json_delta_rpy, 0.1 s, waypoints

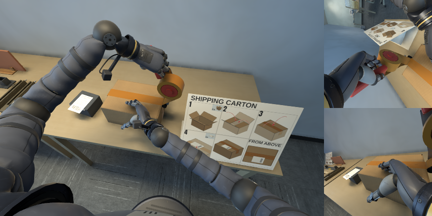R 461 249 149, 6 85 -53, 96 9 25, 96, tips 15 -12 123, 21 105 125, 4 107 125, -13 107 122, -23 98 104. L 569 123 328, 63 -8 -77, 22 97 7, 18, tips 18 -31 124, 25 -67 126, 4 -61 126, -11 -54 122, -28 -55 109. Base. Head 12 53. Camera 122 14 694, 59 12 -79, 20 -98 0

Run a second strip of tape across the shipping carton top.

{"right": {"position": {"x": -0.8, "y": 0.0, "z": -9.5}, "rotation": {"roll": -0.2, "pitch": 2.7, "yaw": -0.6}, "thumb": {"thumb_x": -0.8, "thumb_y": -0.4, "thumb_z": 0.3}, "index": {"index_x": 0.1, "index_y": 0.9, "index_z": -0.6}, "middle": {"middle_x": -0.1, "middle_y": 0.0, "middle_z": 0.0}, "ring": {"ring_x": -3.1, "ring_y": -3.8, "ring_z": 0.4}, "little": {"little_x": -7.4, "little_y": -7.4, "little_z": 3.4}}, "left": {"position": {"x": 3.9, "y": 30.3, "z": 2.8}, "rotation": {"roll": -3.4, "pitch": 0.3, "yaw": -0.1}, "grip": 0.03, "thumb": {"thumb_x": -9.4, "thumb_y": -36.5, "thumb_z": -18.5}, "index": {"index_x": -5.9, "index_y": 30.3, "index_z": -12.7}, "middle": {"middle_x": 0.8, "middle_y": 8.8, "middle_z": -3.7}, "ring": {"ring_x": -0.4, "ring_y": 3.0, "ring_z": -1.2}, "little": {"little_x": 0.0, "little_y": 0.1, "little_z": 0.0}}, "base": {"forward": -0.3, "left": 0.0, "turn_left": 0.0}, "head": {"pan": 0.7, "tilt": -0.3}}
